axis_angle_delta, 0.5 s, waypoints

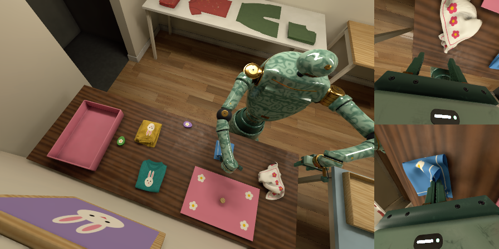R 534 -214 40, -46 1 -89, 89 7 -45, 2. L 498 195 210, -1 0 -100, 1 -100 0, 60. Base. Camera 883 -427 1124, -42 -9 -90, -31 95 5

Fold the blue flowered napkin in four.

right position: 0.1 0.1 -0.7; rotation: -0.07 1.00 0.03 1.4; gripper: 0.0
left position: 0.0 0.0 0.0
base: 0.0 0.0 0.0
